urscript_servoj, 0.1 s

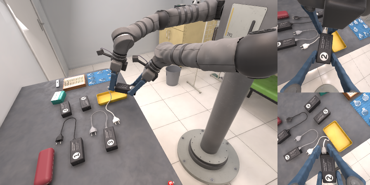R joints 86 6 -88 55 -142 96 40, 733 -34 150, 34 -8 -94, -30 -95 -2, 22. L joints 93 23 -109 102 -149 64 -122, 632 -5 130, 60 -24 -77, -37 -93 0, 49. Camera 690 587 562, -12 -78 -61, -98 20 -7
servoj([1.5008, 0.0964, -1.5362, 0.9563, -2.4715, 1.6697, 0.6946]) # right
rq_move(209) # right
servoj([1.6264, 0.4009, -1.9063, 1.7750, -2.6039, 1.1231, -2.1225]) # left
rq_move(155) # left

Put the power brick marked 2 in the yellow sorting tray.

servoj([1.5005, 0.0904, -1.5341, 0.9357, -2.4670, 1.6632, 0.6810]) # right
rq_move(191) # right
servoj([1.6262, 0.4024, -1.9064, 1.7779, -2.6100, 1.1216, -2.1204]) # left
rq_move(175) # left
